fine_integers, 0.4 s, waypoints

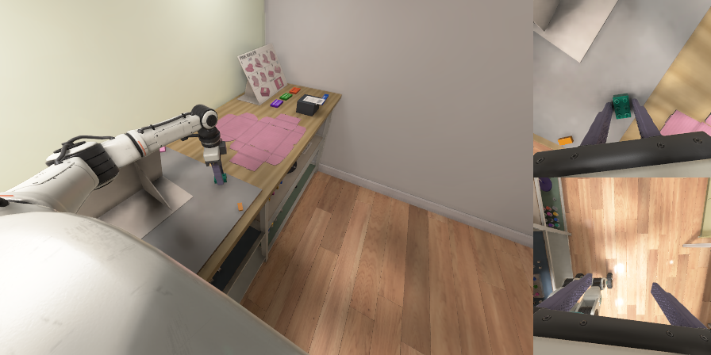R 330 -361 307, 0 0 -100, -16 -99 0, 128. L 500 460 28, 1 0 -100, 78 63 0, 44. Base. Head 30 46. Camera 140 40 563, 60 35 -72, 50 -87 0
33032,-36145,30659,31304,-2600,-22,12800,50008,45959,2752,13498,28309,21,4350,0,0,0,5215,8010

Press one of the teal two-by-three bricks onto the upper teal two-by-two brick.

33033,-36145,30659,31304,-2599,-23,12800,50004,45968,2746,13493,28306,28,0,-2,4,1,5197,8009
